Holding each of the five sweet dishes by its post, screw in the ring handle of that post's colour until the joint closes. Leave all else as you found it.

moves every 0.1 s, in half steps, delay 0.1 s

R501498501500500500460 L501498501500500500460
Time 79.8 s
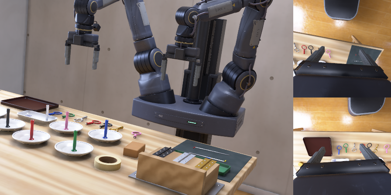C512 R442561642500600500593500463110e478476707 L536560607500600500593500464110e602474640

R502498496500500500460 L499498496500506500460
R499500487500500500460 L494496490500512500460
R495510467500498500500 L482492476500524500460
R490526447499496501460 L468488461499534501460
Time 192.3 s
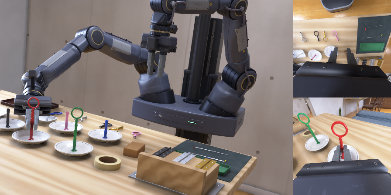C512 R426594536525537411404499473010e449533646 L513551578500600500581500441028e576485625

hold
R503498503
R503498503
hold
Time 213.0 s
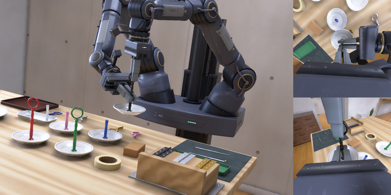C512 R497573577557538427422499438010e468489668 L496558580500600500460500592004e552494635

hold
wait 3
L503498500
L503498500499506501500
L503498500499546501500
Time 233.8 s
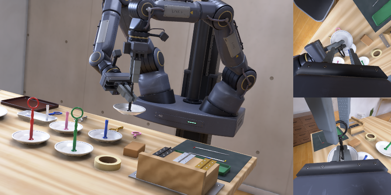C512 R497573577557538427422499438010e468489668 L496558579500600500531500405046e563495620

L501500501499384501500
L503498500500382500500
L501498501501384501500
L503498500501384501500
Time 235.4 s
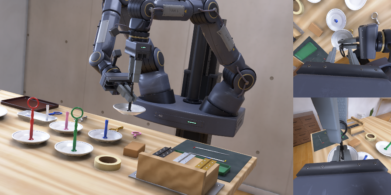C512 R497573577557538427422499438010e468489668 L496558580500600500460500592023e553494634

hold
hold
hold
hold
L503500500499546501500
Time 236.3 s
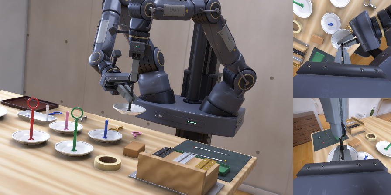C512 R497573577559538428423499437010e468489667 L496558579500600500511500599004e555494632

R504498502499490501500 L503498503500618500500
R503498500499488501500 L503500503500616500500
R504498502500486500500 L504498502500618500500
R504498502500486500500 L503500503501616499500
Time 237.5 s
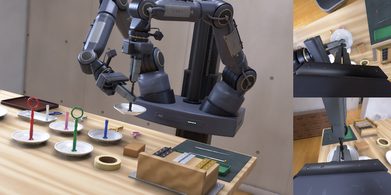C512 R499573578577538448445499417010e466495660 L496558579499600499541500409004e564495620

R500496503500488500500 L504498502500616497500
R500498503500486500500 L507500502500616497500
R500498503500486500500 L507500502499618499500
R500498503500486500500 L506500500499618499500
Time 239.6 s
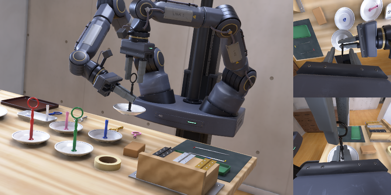C512 R498573578587538469467500406010e466500654 L496558580500600500424500565045e569501609

L501498501500384500500
L501498501500382500500
L501498501500382500500
L503498503499382501500
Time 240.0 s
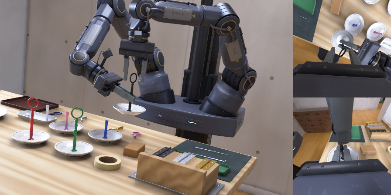C512 R498573578587538469467500406010e466500654 L496558579500600500401500489045e567499613

L504498502499382501500
L503498503500382500500
L501500501501382501500
L501500501501384501500
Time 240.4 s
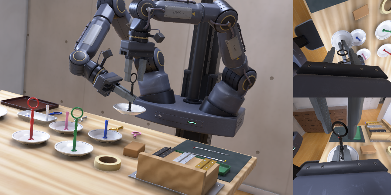C512 R498573578587538469467500406010e466500654 L496558580500600500441500419045e566496616

L503498500500384500500
L501498501500382500500
L503498503500384500500
L504498502500382500500
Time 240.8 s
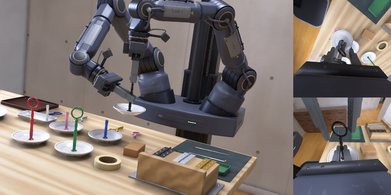C512 R498573578587538469467500406010e466500654 L496558579500600500510500400045e564495619

L503498500500384500500
L503498500501382501500
L501498501501384501500
L503498503500384500500
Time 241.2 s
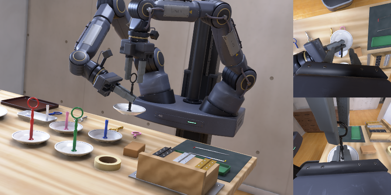C512 R498573578587538469467500406010e466500654 L496558579500600500581500441045e562494622

L503500503500384500500
L504498502499382501500
L503498500499382501500
L501498501500384500500
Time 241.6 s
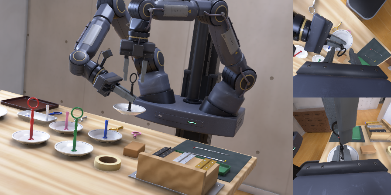C512 R498573578587538469467500406010e466500654 L496558580500600500598500521045e559493626

L501500501501382501500
L503498500501380501500
L504498502500380500500
L503498503500384500460
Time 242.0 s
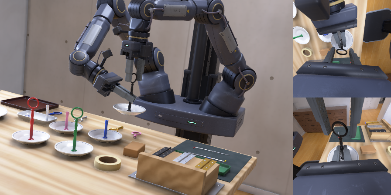C512 R498573578587538469467500406010e466500654 L496558579500600500550500586045e556494630

L501498501500384500460
L503498500499392501460
L503498500499428501500
hold
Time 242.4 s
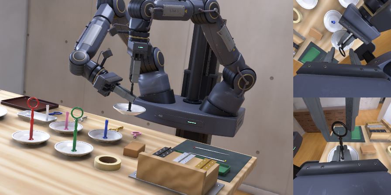C512 R498573578587538469467500406010e466500654 L496558579500600500465500594041e553494634

L504500502500496500466
hold
L503498500500500500500
L503498500
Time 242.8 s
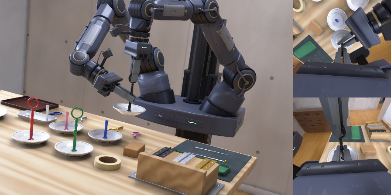C512 R498574578587538469467499406010e466500654 L496558580500600500460500592004e553494634

hold
hold
L503500503500546500500
L501500501500592500500
L503498500500612500500
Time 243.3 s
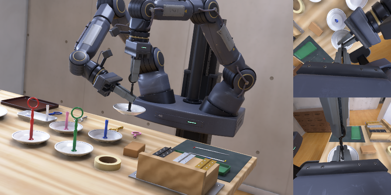C512 R498574578587538469467500406010e466500654 L496558580500600500471500596004e553494634

L504498502500614500500
L504500502500616500500
L503500503500616500500
L503500503500616500500
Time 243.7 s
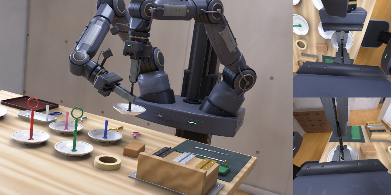C512 R498574578587538469467499406010e466500654 L496558579500600500558500582004e557493629

L503498503500616500500
L503498503501618499500
L503500503500616497500
L503500503501616499500
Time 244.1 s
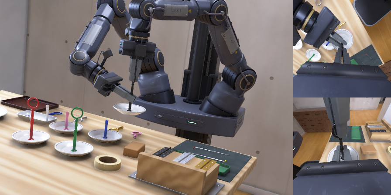C512 R499573578587538469467499406010e466500654 L496558579500600499597501523004e559493626

L504500504501616499500
L505500503501616499500
L505500503501618499500
L504500502501618499500
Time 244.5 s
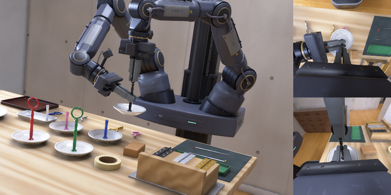C512 R499573578587538469467500406010e466500654 L496558579499600499577500436004e563494622

L504500502500616497500
L505500503500614497500
L505500503500614497500
L505500503500616497500
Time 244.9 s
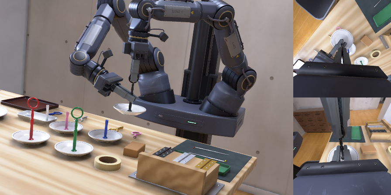C512 R499573578587538469467500406010e466500654 L495558579499600500505500400004e565496618

L504500502499616499500
L506500500499614499500
L506500500499616499500
L506500500500614497500
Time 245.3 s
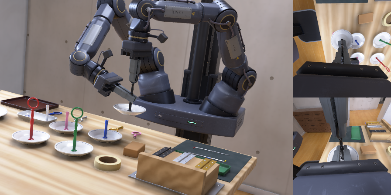C512 R499573578587538469467499406010e466500654 L496558580499600500430499428004e567497614

L504500502500618497500
L504500502499616499500
L504500502499614499500
L504500499500592500500
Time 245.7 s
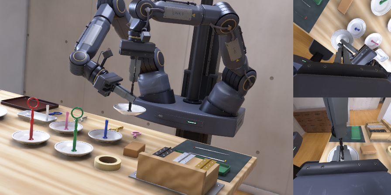C512 R499573578587538469467500406010e466500654 L496558580500600500400500503004e568499611

L503500500500568500500
L504500502500558500500
L504498502499552499500
L503498500500532500500
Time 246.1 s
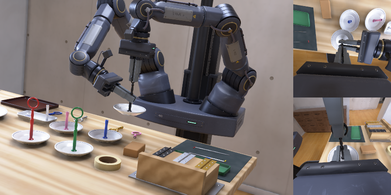C512 R498574578587538469466500406010e466500654 L496558580499600500414500551004e569500610

L501500501500512500500
L501500501500502500500
hold
hold
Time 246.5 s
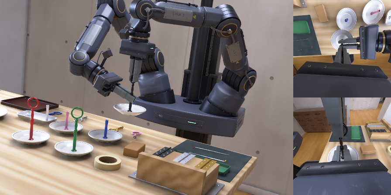C512 R498574578587538469467500406009e466500654 L496558579500600500419500559004e569501609

L501500501500514500500
L501500501500528500500
L503500503500534500500
L504498502500532500500
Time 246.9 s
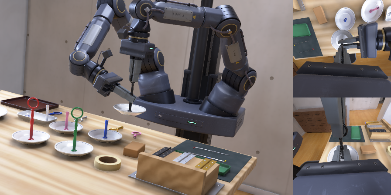C512 R498574578587538469466500406009e466500654 L496558579500600500427500568004e569501609

L504498502500522500500
hold
hold
L501500501500502500524
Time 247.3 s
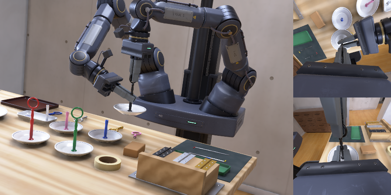C512 R498573578587538469466500406009e466500654 L496558579500600500436500577004e569501609

hold
hold
hold
hold
hold
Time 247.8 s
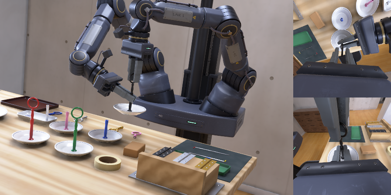C512 R498573578587538469467500406009e466500654 L496558579500600500436500577028e569502608

L504496502
L504484502
L504468502
L501450501
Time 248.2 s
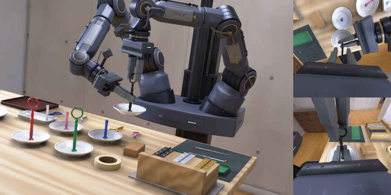C512 R498573578587538469467500406009e466500654 L496556579500600500436500577028e569501609

L504442502
R499498501 L517456501500498500500
R492496500500502500500 L534480499500494500500
R476498494500508500500 L554494495500480500500
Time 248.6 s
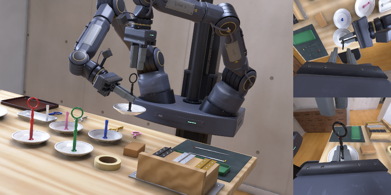C512 R498573578587538469467500406009e466500654 L498547579500600500436500577028e569500611

R459498491500514500500 L564498494500464500500
R434496486499520501500 L563500495500438500500
R412496482499526501500 L551502497500418500500
R392496478499532499500 L533506498500402500500
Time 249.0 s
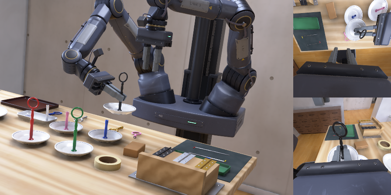C512 R485573575582539457454499411009e462501656 L511548578500600500410500544028e582492612

R385496476499534499500 L516508499500396500500
R381496475500536500500 L507512502500394500500
R381496475500536500500 L504512502500394500500
R378498475499536501500 L504510502500392500500
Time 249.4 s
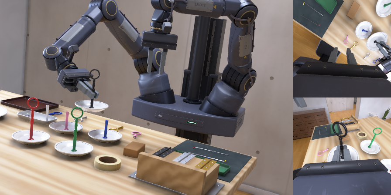C512 R460573570569538439434500425009e456505658 L513550578500600500404500472028e582490615

R378498475499536501500 L501506501500392500500
R381496478500536500500 L501504501500396500500
R381496478499536499500 L501500501500394500500
R381498478497536500500e481534490 L503498503500394500500
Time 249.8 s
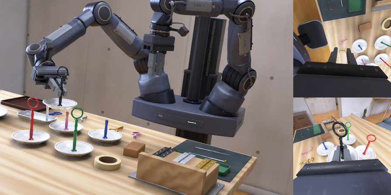C512 R438573565554538425419500441009e452509659 L513551578500600500441500419028e581488617

R380506476499536501500e481542488 L503498503501392501500
R387522478500536500500 L504498502501392501500
R392542481500534500500 L504498499500392500500
R414562485499526501500 L501498501500394500500
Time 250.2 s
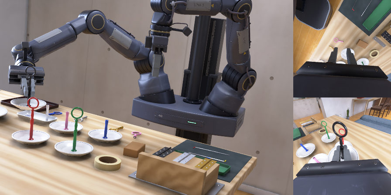C512 R413576560534538414407500463009e448517657 L513551578500600500515500401028e579487621

R438570488499518501500 L501500501500402500500
R462566494500512500500 L504498502500414500500
R483550496500508500500 L504498502500434500500
R497530500 L504498502499460501500
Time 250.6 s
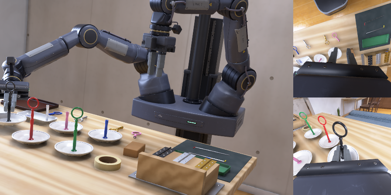C512 R401591558523537410403499475009e442533655 L513551578500600500575500434028e576485625

R503516500 L503498500499482501500
L503498500500494500500
R504502502
L503500503
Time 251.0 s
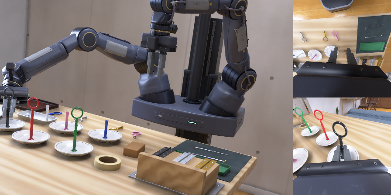C512 R401594558523537410403499475009e442535655 L513551578500600500580500441028e575485625

hold
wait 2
R501498501500500500523
hold
hold
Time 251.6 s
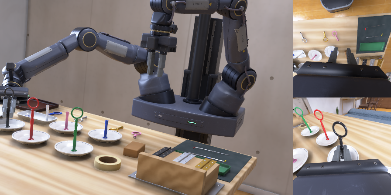C512 R401594558523537410403499475013e442535655 L513551578500600500580500440028e575485625

hold
hold
hold
R502494509 L503498500500500500497
R499488523
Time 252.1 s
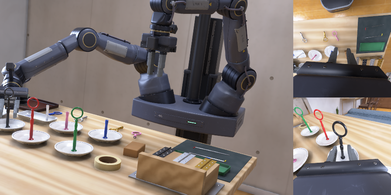C512 R401594558523537410403499475032e442535655 L513551578500600500580500440028e575485625

R492478545
R485466570
R484454581500498500494
R490446573
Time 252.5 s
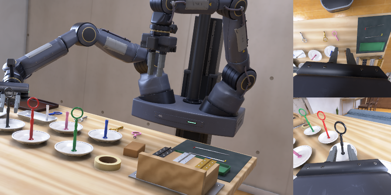C512 R398589569522537410403499476032e440526662 L512551578500600500580500440025e575485625

R503454551503494503500
R515472535507488502500
R524490530511476503500
R531498532517466507500
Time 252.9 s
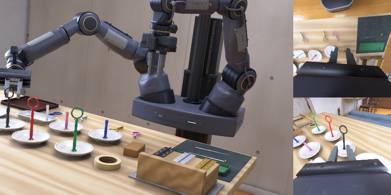C512 R398582578526539412404499472026e441520666 L513551578500600500580500440025e575485625

R533502534519456510500
R536502537522450513500
R535506539523446517500
R536504540523442520500
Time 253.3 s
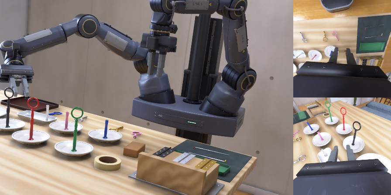C512 R405582586549554432419499441026e441525662 L512551578500600500580500440025e575485625

R534504542521442521500
R532504541520442522500
R530504543517442525500
R529504541513442526500
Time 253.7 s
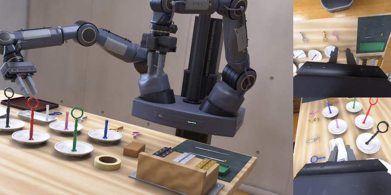C512 R410584593560569460445499417026e441530658 L513551578500600500580500440025e575485625

R526502541510442526500
R525502540508442527500e537470467
R525502540505442530500
R523502538503444530500
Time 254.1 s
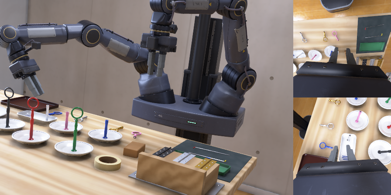C512 R416585602554584493489499401026e450523650 L512551578500600500580500440025e575485625

R520500538498442528500
R519500537496442528500
R519500534494442529500
R521500532491442529500
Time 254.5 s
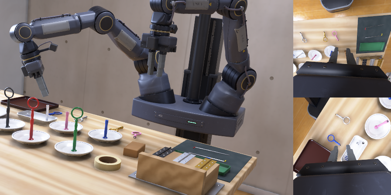C512 R419586609538592508524499403026e458512649 L513551578500600500580500440025e575485625

R517502528489444526500
R514504525484444525500
R512514519483444523500
R509526513483448520500
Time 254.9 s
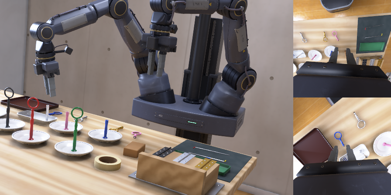C512 R422587615515598511561500421026e469497655 L513551578500600500580500440025e575485625

R505536506485456516500
R501540501487466512500
R500532500490476506500
R500518500494488503500
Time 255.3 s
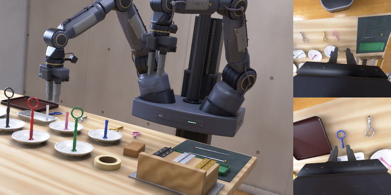C512 R423594616501600502583501445026e471492660 L513551578500600500580500440025e575485625

R503506500497494503500
hold
hold
hold
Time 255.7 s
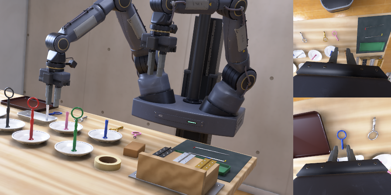C512 R423597616499600499587501450026e470492660 L513551578500600500580500440025e575485625

R501506501500502500496
R501516501
R501530499
R501538499
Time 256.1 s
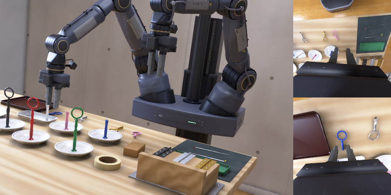C512 R423600616499600500586501449022e469493659 L513551578500600500580500440025e575485625

R500534500
R501524501
R503510500
hold
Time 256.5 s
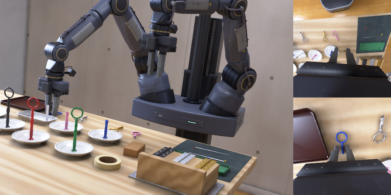C512 R423606616499600500586501449022e468496657 L513551578500600500580500440025e575485625

hold
R501498501500500500478
hold
hold
hold
